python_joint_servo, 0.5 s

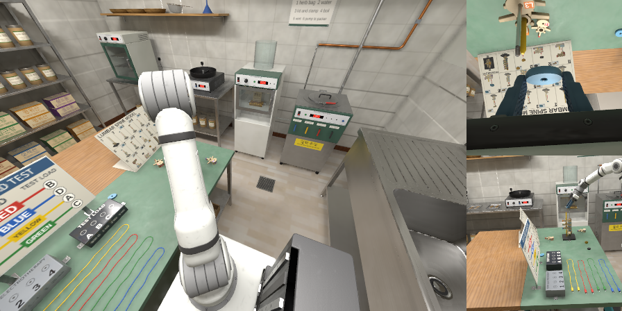R joints 52 27 93 42 45 -80, 535 -432 317, 59 2 -81, -4 100 0, 44. Torso joints 520. Base. Head -68 43. Camera -45 73 777, 28 -68 -68, -93 -38 0
arm.servo_j([0.902, 0.475, 1.614, 0.726, 0.792, -1.396])
arm.gripper.move(0.044)
torso.move(0.520)
base.move(0.000, 0.000, 0.000)
head.move(-1.184, 0.743)

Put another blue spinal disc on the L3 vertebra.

arm.servo_j([0.950, 0.505, 1.562, 0.714, 0.821, -1.392])
arm.gripper.move(0.035)
